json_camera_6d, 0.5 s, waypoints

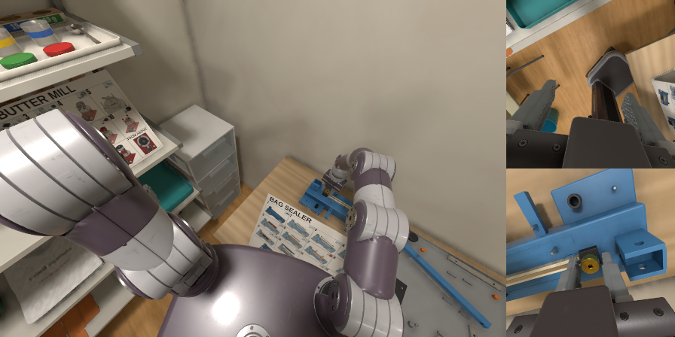R 377 113 930, 0 61 79, -68 -58 44, 32. L -349 118 555, -1 60 80, 96 -21 17, 94. Base. Camera 905, 0 -60 -80
{"right": {"position": [0.377, 0.113, 0.930], "rotation": [-0.729, 0.543, -0.416, -0.684, -0.579, 0.443], "gripper": 0.032}, "left": {"position": [-0.349, 0.118, 0.555], "rotation": [-0.270, -0.770, 0.578, 0.963, -0.213, 0.167], "gripper": 0.094}, "base": [0.000, 0.000, 0.000]}

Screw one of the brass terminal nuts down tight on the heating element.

{"right": {"position": [0.377, 0.113, 0.930], "rotation": [-0.767, 0.511, -0.389, -0.642, -0.610, 0.464], "gripper": 0.000}, "left": {"position": [-0.349, 0.118, 0.555], "rotation": [-0.270, -0.770, 0.578, 0.963, -0.213, 0.167], "gripper": 0.094}, "base": [0.000, 0.000, 0.000]}
